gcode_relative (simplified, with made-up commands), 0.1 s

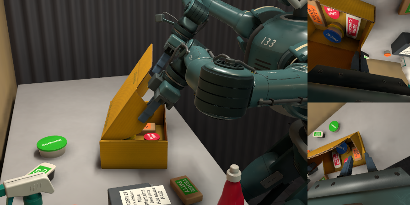R 403 -124 201, 56 7 -83, -6 -99 -13, 35. L 437 118 153, 60 0 -80, -5 100 -3, 2. Base. Camera 399 991 577, 1 -91 -40, -100 -1 0

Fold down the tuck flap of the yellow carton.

T1 G91 G1 X-1.6 Y-3.2 Z1.6 A3.5 B2.5 C-0.3 S40.0
T2 G91 G1 X0.0 Y0.0 Z0.0 A0.0 B0.0 C0.0 S0.0
